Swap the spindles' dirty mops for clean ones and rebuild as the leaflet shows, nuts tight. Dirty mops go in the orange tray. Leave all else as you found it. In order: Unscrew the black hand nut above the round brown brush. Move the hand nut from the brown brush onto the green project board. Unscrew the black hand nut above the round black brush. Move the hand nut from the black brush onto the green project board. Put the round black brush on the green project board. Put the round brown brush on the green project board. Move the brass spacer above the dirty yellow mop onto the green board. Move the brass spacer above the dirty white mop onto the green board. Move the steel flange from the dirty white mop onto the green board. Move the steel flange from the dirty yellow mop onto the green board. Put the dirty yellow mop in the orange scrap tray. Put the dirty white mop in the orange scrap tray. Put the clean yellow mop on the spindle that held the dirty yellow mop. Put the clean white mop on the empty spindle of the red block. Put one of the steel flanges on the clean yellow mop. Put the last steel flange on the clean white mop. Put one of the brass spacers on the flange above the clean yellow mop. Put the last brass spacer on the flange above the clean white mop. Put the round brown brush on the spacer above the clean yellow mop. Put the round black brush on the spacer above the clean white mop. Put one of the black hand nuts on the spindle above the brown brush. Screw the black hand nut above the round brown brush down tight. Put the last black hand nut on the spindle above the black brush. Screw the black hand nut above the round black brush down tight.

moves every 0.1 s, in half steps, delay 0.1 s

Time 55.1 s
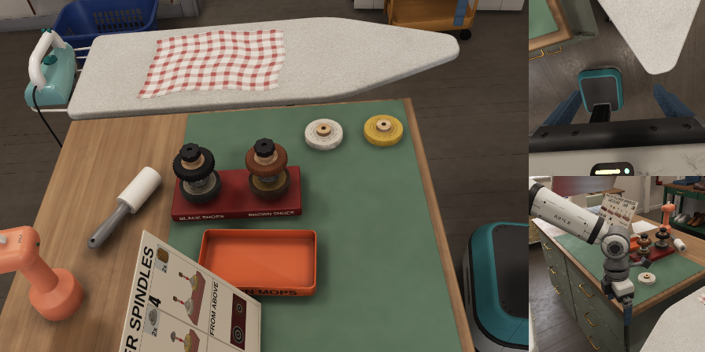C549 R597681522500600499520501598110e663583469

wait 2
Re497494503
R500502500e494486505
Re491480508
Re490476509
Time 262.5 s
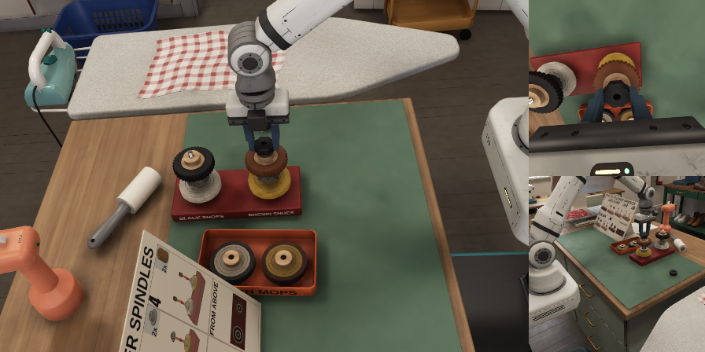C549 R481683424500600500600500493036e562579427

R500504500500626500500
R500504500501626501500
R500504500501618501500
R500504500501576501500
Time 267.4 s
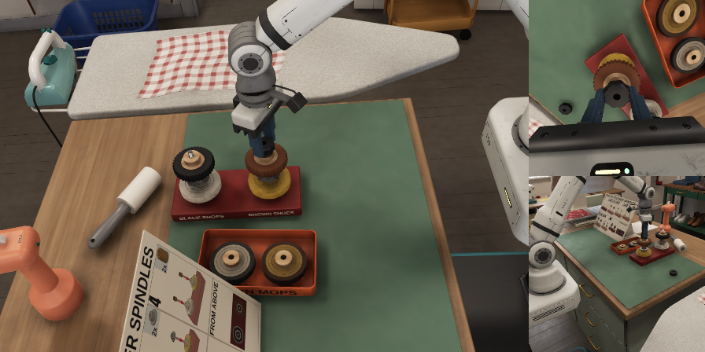C549 R481683424500600500450500414036e562579427

R500500500500546500500
R500500500500590500500
R500500500500612500500
R500500500500616500500
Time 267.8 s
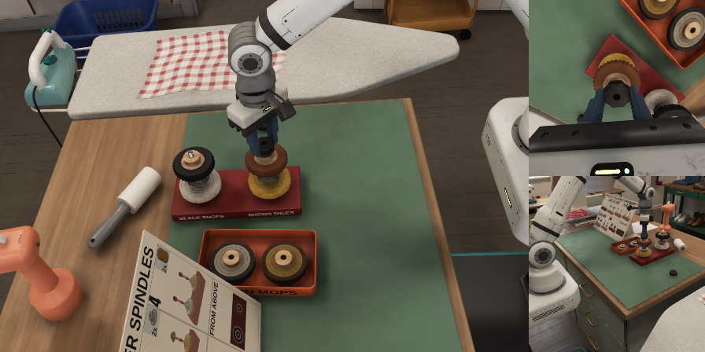C549 R481683424500600500418500442036e562579427

R500500500499618501500
R500500500499618501500
R500500500499616501500
R500500500500616503500
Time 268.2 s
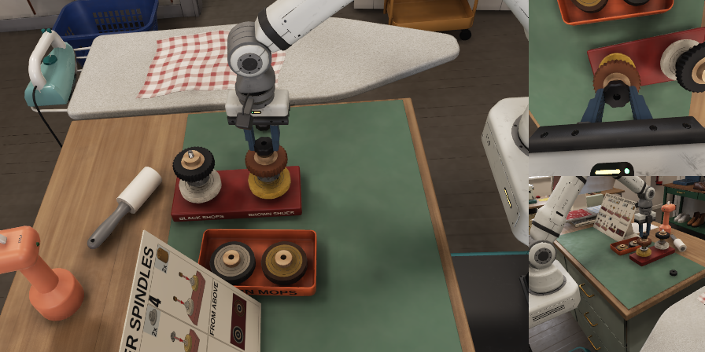C549 R481683424501600500403501523036e561579427

R500500500500618503500
R500500500500618503500
R500500500501618501500
R500500500501616501500
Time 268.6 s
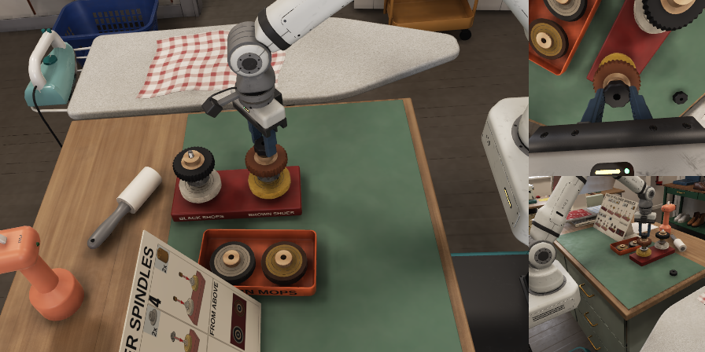C549 R481683424501600500452501588036e561579427

R500500500501616501500
R500500500501618501500
R500500500501618501500
R500500500501618501500
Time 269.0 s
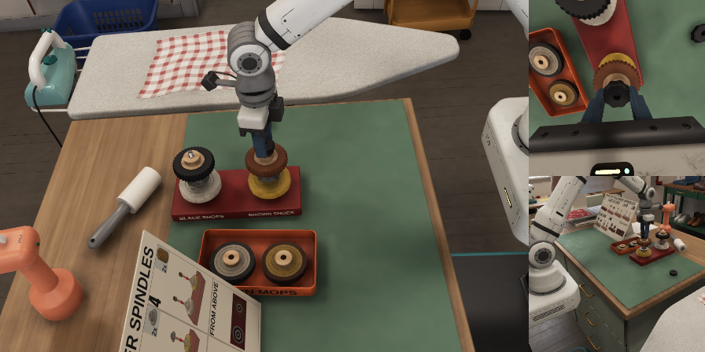C549 R481683424501600499534500594036e561579427

R500500500501616501500
R500500500501616501500
R500500500501618501500
R500500500501618501500
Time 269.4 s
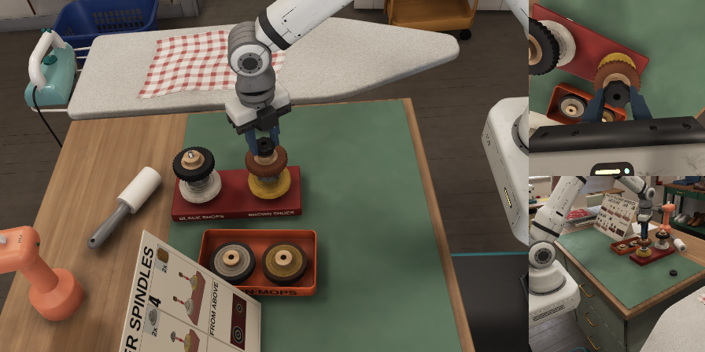C549 R481683424500600499593500537036e561579427

R500500500501616501500
R500500500501616501500
R500500500500618500500
R500500500500618500500
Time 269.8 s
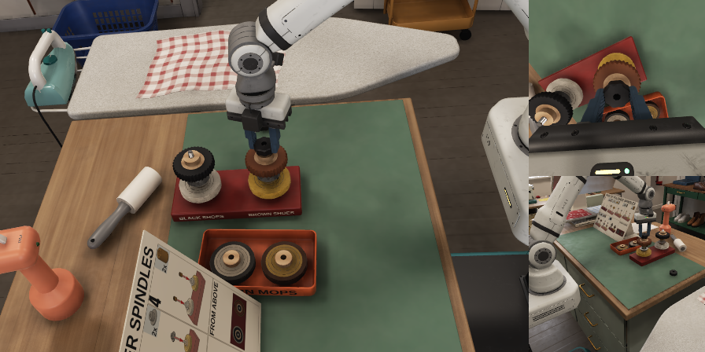C549 R481683424500600499589500455036e562579427

R500500500500618500500
R500500500500610500500
R500500500500570500500
hold
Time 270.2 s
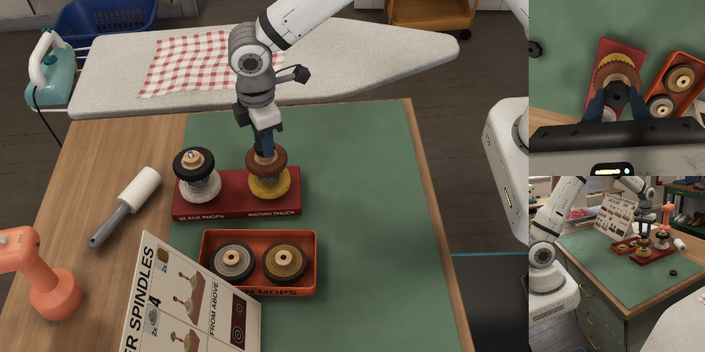C549 R481683424500600500530500405036e562579427

R500500500500504500500
hold
R500500500500500500511
hold
hold
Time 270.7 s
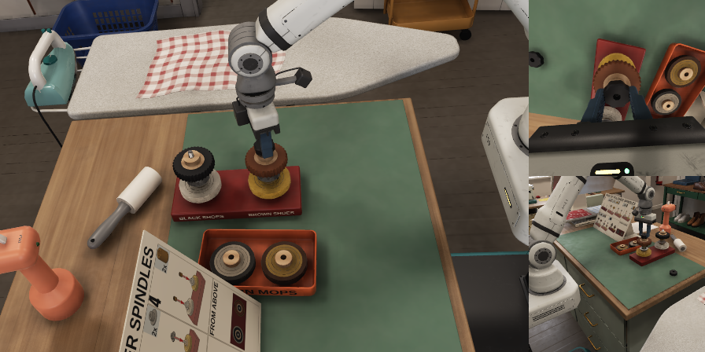C549 R481683424500600500526500403036e562579427

hold
hold
hold
R500500500500494500500
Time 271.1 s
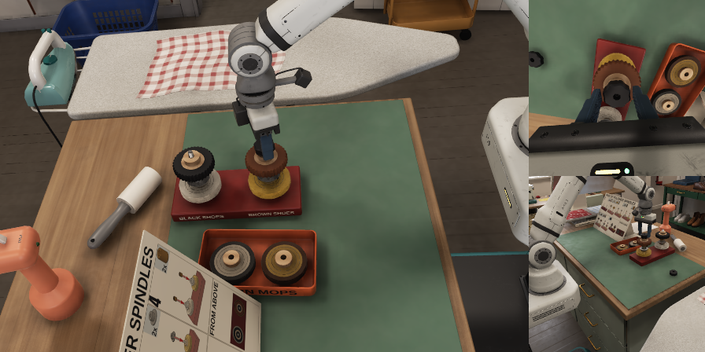C549 R481684424500600500526500403047e561579427

R500500500500454500500
R500500500500410500500
R501498499500388500500
R501498499500384500500
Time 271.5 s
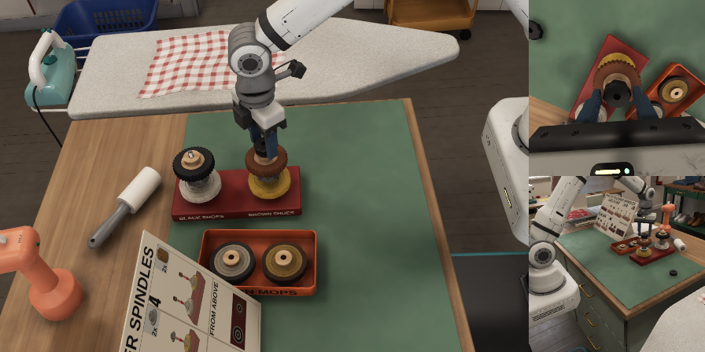C549 R480684424500600500563500423047e561579427

R500500500501382499500
R500500500501382499500
R500500500500384500500
R501500501500384500500
